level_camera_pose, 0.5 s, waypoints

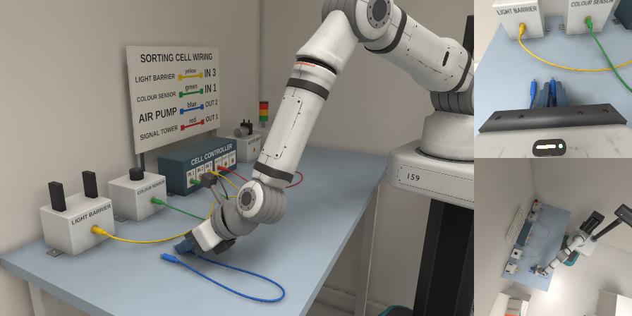R -112 391 665, -69 61 39, 50 0 87, 11. Base. Camera 406, 0 29 96, 100 1 0
R472598416431561539550500587011 B500500500

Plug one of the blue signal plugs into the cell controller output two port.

R473591418431561539549500587000
